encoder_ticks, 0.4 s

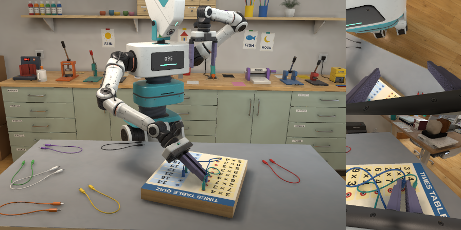R joints 62 35 -77 60 -114 18 7, 760 -214 85, 78 33 -53, 38 -92 0, 11. L joints 141 38 -93 116 -42 98 -100, 277 129 412, 0 0 -100, 0 100 0, 128. Torso joints 375. Base. Camera 1597 -873 660, -81 50 -30, 53 85 1
2758,2444,1172,2730,751,2254,2125,11,3648,2484,989,3369,1575,3157,911,128,375,0,0,2048

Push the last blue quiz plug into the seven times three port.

2752,2432,1167,2706,774,2239,2099,0,3648,2483,988,3368,1574,3158,910,128,375,0,0,2048
